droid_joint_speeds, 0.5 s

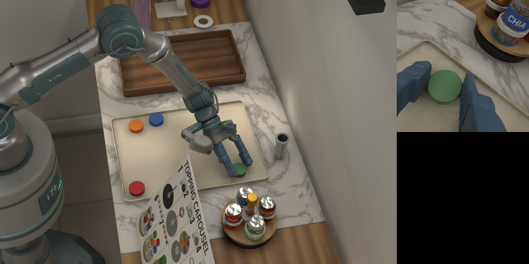R joints -31 57 93 -81 46 -41, 674 182 25, 58 -48 -66, -63 -77 1, 46. Torso joints 246. Base. Camera 806 -996 1589, -13 63 -76, 97 23 3

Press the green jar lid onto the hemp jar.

[0.00, -0.12, 0.05, 0.07, 0.01, -0.11, 0.60, 0.000, 0.000, 0.000, 0.000]
